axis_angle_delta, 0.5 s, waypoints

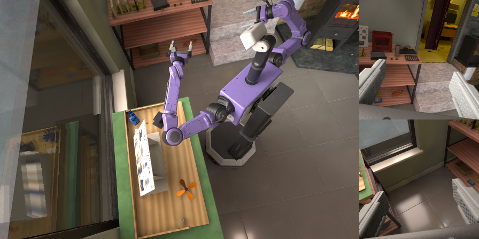R 324 -260 440, 73 47 -50, 57 -82 6, 94. L 467 122 449, 62 -78 -7, -78 -62 0, 94. Base. Camera -180 650 1314, 34 -21 -92, -68 -72 -9

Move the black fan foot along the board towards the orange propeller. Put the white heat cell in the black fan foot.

right position: -0.1 0.0 0.0; rotation: 0.08 -0.99 -0.11 0.1
left position: -0.1 0.0 0.0; rotation: 0.07 -0.97 0.22 0.1
base: 8.5 0.0 -0.1
